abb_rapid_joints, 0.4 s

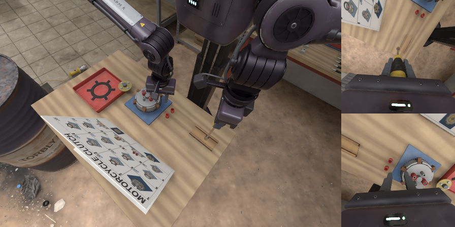R joints 89 13 -110 111 -71 -9 -28, 336 -5 968, 1 0 -100, 56 -83 0, 33. L joints 135 61 -126 133 -80 18 86, 359 248 1142, -1 1 -100, -94 -34 0, 29. Torso joints 860. Base. Camera 611 255 1539, -38 -28 -88, -65 76 4
T_ROB_R: MoveAbsJ [88.8,13.0,-110.3,110.9,-71.0,-8.9,-27.5], vmax, fine, tool0;
T_ROB_R: g_MoveTo 32.6;
T_ROB_L: MoveAbsJ [135.0,60.8,-125.8,132.7,-80.2,18.2,86.5], vmax, fine, tool0;
T_ROB_L: g_MoveTo 29.1;
Set_torso [859.7];
Set_base [0.0,0.0,0.0];

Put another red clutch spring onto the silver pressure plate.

T_ROB_R: MoveAbsJ [79.4,5.9,-111.7,99.2,-68.7,-14.5,1.2], vmax, fine, tool0;
T_ROB_L: MoveAbsJ [134.8,60.6,-125.8,132.7,-80.0,18.0,86.7], vmax, fine, tool0;
T_ROB_L: g_MoveTo 0.2;
Set_torso [861.9];
